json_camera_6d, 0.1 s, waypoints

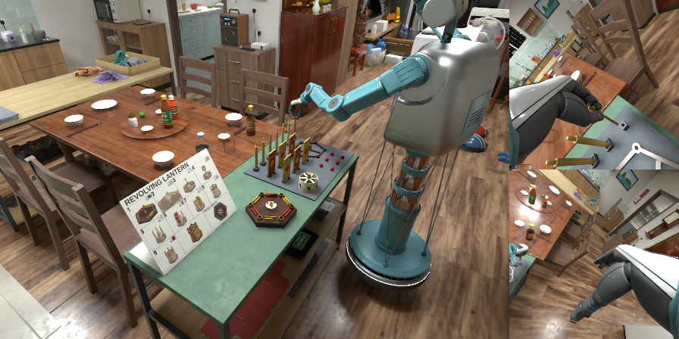R 587 -775 1583, 1 83 55, -62 -43 66, 96, tips 15 -12 123, 21 106 124, 4 106 125. L 238 -300 1836, -3 81 58, 69 43 -58, 5, tips 15 -40 125, 21 -61 127, 4 -59 126. Base. Camera 927, 0 -83 -55
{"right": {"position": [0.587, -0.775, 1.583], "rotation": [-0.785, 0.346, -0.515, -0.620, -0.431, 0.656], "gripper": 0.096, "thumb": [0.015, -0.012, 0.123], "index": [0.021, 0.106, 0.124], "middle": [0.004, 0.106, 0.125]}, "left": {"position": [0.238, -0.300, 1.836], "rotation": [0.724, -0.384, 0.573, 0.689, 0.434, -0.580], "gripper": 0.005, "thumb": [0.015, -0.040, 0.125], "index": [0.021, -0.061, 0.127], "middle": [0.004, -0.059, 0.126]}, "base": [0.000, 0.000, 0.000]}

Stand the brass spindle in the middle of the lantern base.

{"right": {"position": [0.587, -0.774, 1.584], "rotation": [-0.785, 0.346, -0.513, -0.619, -0.433, 0.655], "gripper": 0.096, "thumb": [0.015, -0.012, 0.123], "index": [0.021, 0.106, 0.124], "middle": [0.004, 0.106, 0.125]}, "left": {"position": [0.228, -0.358, 1.762], "rotation": [0.724, -0.384, 0.573, 0.689, 0.432, -0.582], "gripper": 0.000, "thumb": [0.015, -0.049, 0.121], "index": [0.021, -0.057, 0.125], "middle": [0.004, -0.055, 0.125]}, "base": [0.000, 0.000, 0.000]}
